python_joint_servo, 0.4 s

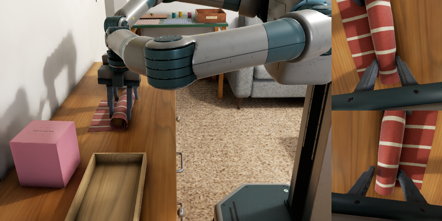R joints 101 16 -114 85 -71 69 -27, 638 -39 36, -7 7 -100, 100 0 -7, 65. L joints 87 31 -91 98 84 -82 -22, 637 114 34, 8 -7 -99, -100 0 -8, 46. Torso joints 615. Base. Camera 443 1077 499, 4 -90 -42, -100 -3 -2
right.servo_j([1.769, 0.286, -1.985, 1.488, -1.247, 1.208, -0.474])
right.gripper.move(0.065)
left.servo_j([1.520, 0.538, -1.593, 1.718, 1.471, -1.432, -0.385])
left.gripper.move(0.046)
torso.move(0.615)
base.move(0.000, 0.000, 0.000)

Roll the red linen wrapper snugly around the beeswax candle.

right.servo_j([1.878, 0.316, -2.138, 1.922, -1.927, 0.981, 0.162])
left.servo_j([1.493, 0.344, -1.584, 1.154, 1.870, -1.726, -0.725])
left.gripper.move(0.035)
